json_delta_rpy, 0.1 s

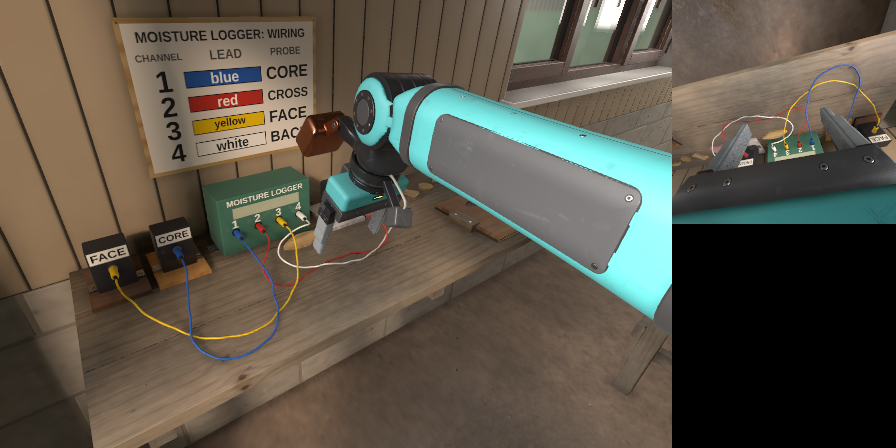R 481 87 219, 33 13 -94, -34 94 1, 97. Camera -3 241 540, 83 -23 -51, -25 -97 2

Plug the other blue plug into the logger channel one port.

{"arm": {"position": {"x": -8.9, "y": -5.1, "z": 3.5}, "rotation": {"roll": -0.3, "pitch": 0.2, "yaw": 0.0}}}
